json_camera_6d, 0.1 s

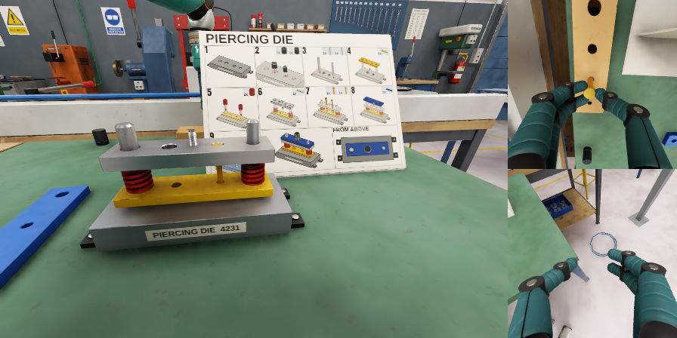R 505 45 82, 29 33 90, 91 18 -36, 44, tips 0 -31 146, 12 30 147, -12 30 147. L -131 -178 599, 0 90 43, 13 43 -90, 8, tips 0 12 145, 12 -15 146, -12 -12 147. Base. Head 46 26. Camera 1052, 0 -90 -44
{"right": {"position": [0.505, 0.045, 0.082], "rotation": [0.285, -0.925, 0.249, 0.913, 0.183, -0.364], "gripper": 0.044, "thumb": [0.000, -0.031, 0.146], "index": [0.012, 0.030, 0.147], "middle": [-0.012, 0.030, 0.147]}, "left": {"position": [-0.131, -0.178, 0.599], "rotation": [0.991, -0.054, 0.119, 0.131, 0.426, -0.895], "gripper": 0.008, "thumb": [0.000, 0.012, 0.145], "index": [0.012, -0.015, 0.146], "middle": [-0.012, -0.012, 0.147]}, "base": [0.000, 0.000, 0.000], "head": [0.800, 0.451]}

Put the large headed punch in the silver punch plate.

{"right": {"position": [0.505, 0.046, 0.082], "rotation": [0.286, -0.925, 0.250, 0.913, 0.184, -0.364], "gripper": 0.044, "thumb": [0.000, -0.031, 0.146], "index": [0.012, 0.031, 0.147], "middle": [-0.012, 0.030, 0.147]}, "left": {"position": [-0.137, -0.204, 0.580], "rotation": [0.991, -0.051, 0.121, 0.131, 0.426, -0.895], "gripper": 0.000, "thumb": [0.000, 0.004, 0.142], "index": [0.012, -0.010, 0.144], "middle": [-0.012, -0.005, 0.144]}, "base": [0.000, 0.000, 0.000], "head": [0.798, 0.451]}
